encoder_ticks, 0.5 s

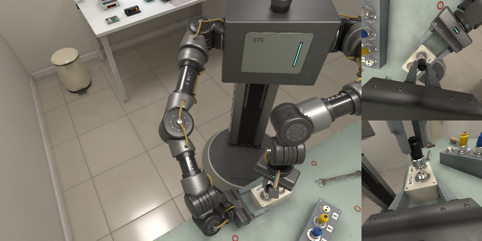R joints 76 12 -110 47 -34 78 -150, 543 -27 34, -52 81 -26, 84 54 0, 70. L joints 107 -5 -111 78 -72 21 145, 539 -8 124, 0 0 -100, -47 -88 0, 21. Torso joints 675. Base. Camera 911 -179 885, -62 -15 -77, -14 99 -8
2908,2188,793,2582,1657,2941,341,70,3268,1993,790,2935,1227,2292,3699,21,675,0,0,2048

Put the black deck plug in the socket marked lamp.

2905,2186,791,2579,1659,2943,340,60,3288,2020,768,2998,1262,2293,3510,13,674,0,0,2048
